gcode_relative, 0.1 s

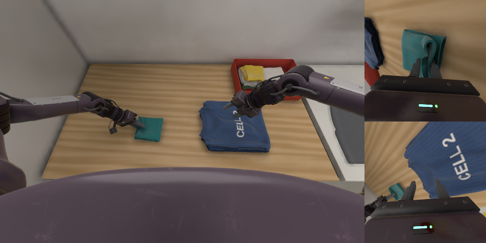R 471 -222 180, 20 35 -91, -46 -79 -41, 50. L 464 228 34, -4 -58 -81, 5 81 -58, 24. Base. Head 0 62. Camera 121 0 747, 47 0 -88, 0 -100 0

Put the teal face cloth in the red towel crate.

T2 G91 G1 X0.4 Y6.2 Z0.2 A0.4 B0.0 C0.0 S23.7
